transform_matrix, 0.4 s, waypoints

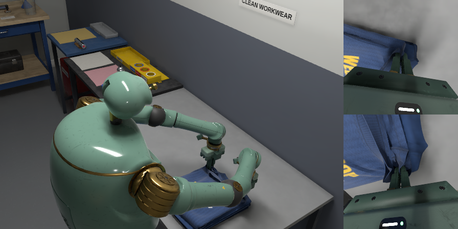R 558 -107 70, -5 0 -100, 100 0 -5, 4. L 563 114 71, -5 0 -100, 100 0 -5, 6. Base. Camera -314 -823 1194, 47 69 -55, 83 -55 3
right matrix: -0.002 0.999 -0.051 0.558 1.000 0.002 -0.005 -0.107 -0.005 -0.051 -0.999 0.070; gripper: 0.004
left matrix: 0.000 0.999 -0.054 0.563 1.000 0.000 0.001 0.114 0.001 -0.054 -0.999 0.071; gripper: 0.006
base: 0.000 0.000 0.000

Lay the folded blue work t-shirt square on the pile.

right matrix: -0.003 0.999 -0.049 0.566 1.000 0.003 -0.005 -0.108 -0.005 -0.049 -0.999 0.070; gripper: 0.000
left matrix: -0.001 0.999 -0.052 0.570 1.000 0.001 0.001 0.114 0.001 -0.052 -0.999 0.073; gripper: 0.007
